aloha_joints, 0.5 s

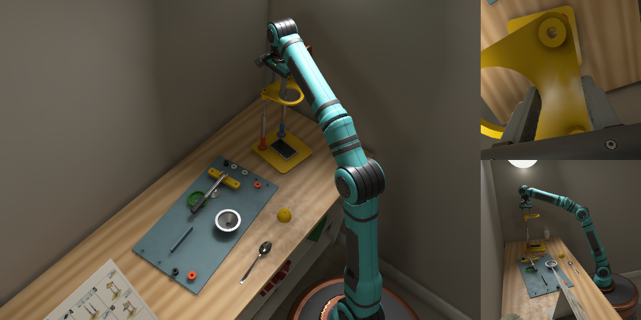R joints 4 17 57 0 106 73, 789 -56 349, 0 0 -100, 98 21 0, 45. Base. Camera -181 640 1347, 56 -31 -77, -49 -87 0
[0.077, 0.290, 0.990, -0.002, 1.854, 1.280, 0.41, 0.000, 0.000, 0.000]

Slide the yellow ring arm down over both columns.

[0.088, 0.311, 0.963, -0.002, 1.861, 1.277, 0.29, 0.000, 0.000, 0.000]
